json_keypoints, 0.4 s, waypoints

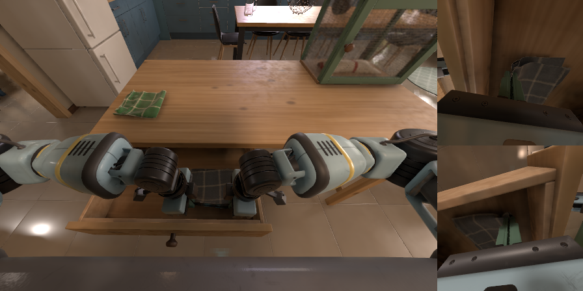R 356 -42 726, -1 18 -98, -100 2 2, 2. L 360 87 726, -2 -17 -99, 100 -2 -2, 3. Base. Head 0 52. Camera 222 0 1192, 62 0 -79, 0 -100 0
{"right": {"points": [357.7, -63.7, 844.6, 367.2, -42.7, 726.3, 345.2, -42.3, 726.7]}, "left": {"points": [362.2, 107.1, 844.6, 371.3, 86.7, 726.1, 348.5, 87.2, 726.5]}, "base": [0.0, 0.0, 0.000], "head": [0.001, 0.907]}

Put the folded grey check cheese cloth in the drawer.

{"right": {"points": [353.5, -63.7, 834.9, 358.7, -42.8, 716.4, 338.3, -42.3, 717.4]}, "left": {"points": [358.6, 107.1, 834.1, 362.6, 86.7, 715.4, 341.0, 87.2, 716.6]}, "base": [0.7, 0.0, 0.000]}
